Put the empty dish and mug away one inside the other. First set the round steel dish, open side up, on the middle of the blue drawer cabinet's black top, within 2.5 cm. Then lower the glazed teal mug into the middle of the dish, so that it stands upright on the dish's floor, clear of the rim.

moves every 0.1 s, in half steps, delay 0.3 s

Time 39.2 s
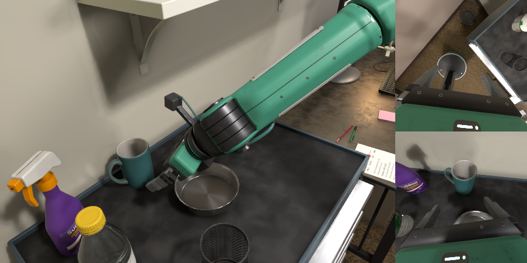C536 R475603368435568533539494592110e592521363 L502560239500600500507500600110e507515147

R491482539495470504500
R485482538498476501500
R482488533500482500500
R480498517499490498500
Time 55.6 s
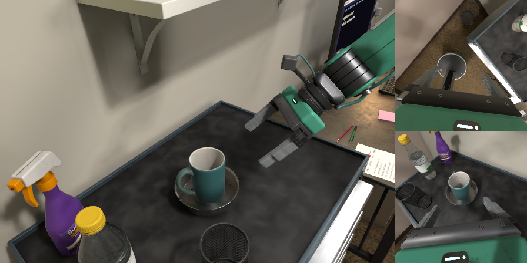C536 R524593367424565493490500600110e622487345 L502560239500600500507500600110e507515147

done
